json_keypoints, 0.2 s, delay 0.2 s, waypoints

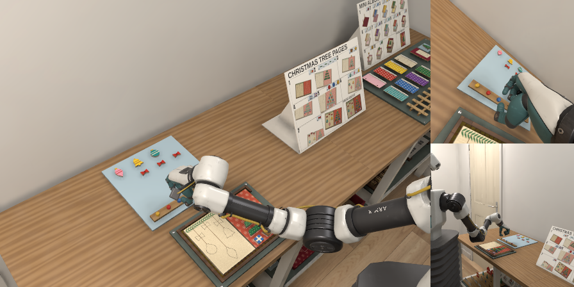R 570 -396 65, -1 1 -100, 72 -69 -2, 11, tips 17 29 106, 18 65 107, 6 44 74, -10 40 66, -21 39 59. Base. Camera 502 309 1008, -1 -71 -71, -99 -7 9
{"arm": {"points": [571.2, -398.2, 184.7, 558.6, -385.9, 65.1, 580.7, -407.1, 64.5], "thumb": [17.2, 28.7, 106.1], "index": [17.5, 65.0, 107.5], "middle": [6.3, 43.8, 74.2], "ring": [-9.7, 40.2, 66.0], "little": [-21.3, 38.6, 59.2]}, "base": [0.0, 0.0, 0.000]}

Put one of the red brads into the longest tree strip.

{"arm": {"points": [595.5, -400.2, 163.2, 583.8, -389.3, 43.3, 606.1, -410.8, 43.1], "thumb": [17.1, 28.9, 106.0], "index": [17.5, 65.0, 107.4], "middle": [6.2, 44.0, 73.9], "ring": [-9.7, 40.3, 66.1], "little": [-21.0, 38.6, 59.3]}, "base": [0.2, 0.0, -0.001]}
